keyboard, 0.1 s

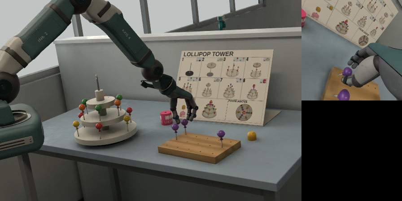R 53 511 1603, 0 100 0, 85 0 52, 33, tips 15 22 124, 21 71 126, 4 71 125. Base. Camera 598, -3 26 97, 99 13 0

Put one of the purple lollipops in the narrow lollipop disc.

> f1
